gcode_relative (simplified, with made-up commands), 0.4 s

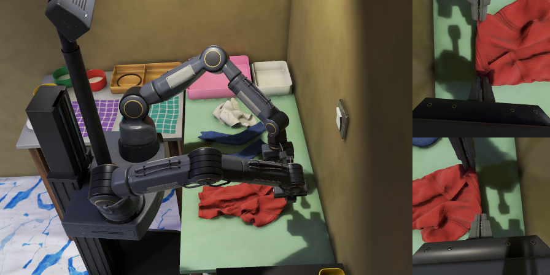R 631 -23 78, 0 39 -92, 99 12 5, 2. L 599 101 76, 8 -11 -99, -99 -14 -6, 4. Base. Camera 527 -1093 1368, -12 72 -68, 99 11 -6

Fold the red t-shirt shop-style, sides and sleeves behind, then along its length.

T1 G91 G1 X38.5 Y10.2 Z-35.6 A-2.1 B0.1 C-0.3 S0.3
T2 G91 G1 X36.4 Y8.8 Z-34.7 A0.5 B1.0 C0.0 S0.0
